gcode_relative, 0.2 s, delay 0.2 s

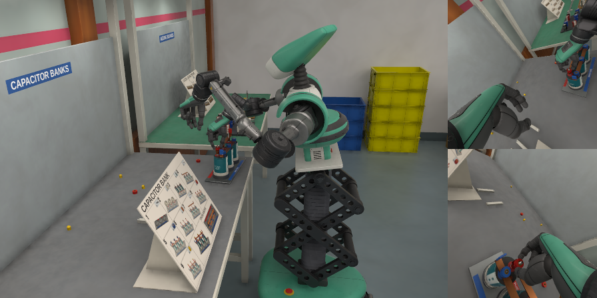R 422 22 158, 0 1 -100, 91 42 1, 7, tips 13 31 125, 18 61 126, 7 44 70, -10 41 62, -21 40 56. L 448 277 334, 0 -1 -100, -76 65 -1, 20, tips 15 -29 124, 24 -65 125, 6 -64 125, -10 -40 66, -21 -39 59. Base. Camera 85 1673 784, 17 -92 -36, -98 -17 -3

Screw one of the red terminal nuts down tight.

T1 G91 G1 X0.0 Y0.0 Z0.0 A0.0 B0.0 C0.0 S13.1
T1 M100 (thumb) -1.3 -10.8 2.1
T1 M100 (index) -2.2 10.6 2.1
T2 G91 G1 X0.0 Y0.0 Z0.0 A0.0 B0.0 C0.0 S20.1
